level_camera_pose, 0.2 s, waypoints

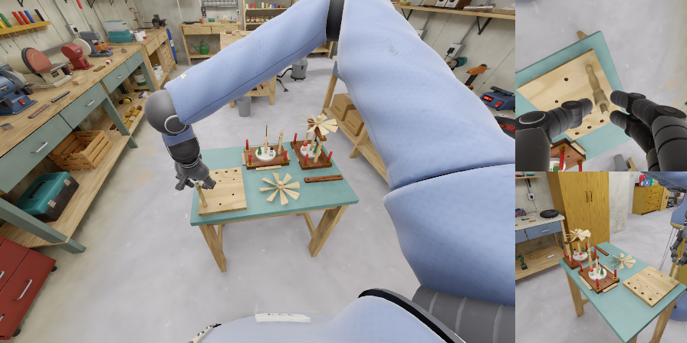R -228 523 450, -14 94 31, -92 -24 30, 23, tips 0 -23 176, 15 22 178, -15 24 177. Base. Camera 698, 0 71 70, 100 0 0
R443631363486594531408476530023t500500500i500500500m500500500 B500500500

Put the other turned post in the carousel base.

R443631363486594531408476530014t500503500i500497500m500491500
